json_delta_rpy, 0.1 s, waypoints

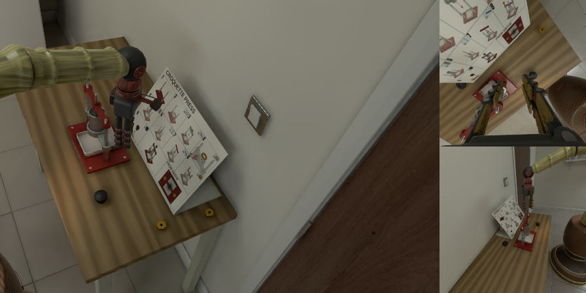R 614 86 1018, 0 1 -100, -76 -65 -1, 47. Base. Camera 203 -582 1944, 52 40 -75, 77 -61 20

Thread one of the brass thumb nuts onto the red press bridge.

{"arm": {"position": {"x": 1.2, "y": -25.8, "z": -16.5}, "rotation": {"roll": -0.4, "pitch": -0.1, "yaw": 8.1}}}
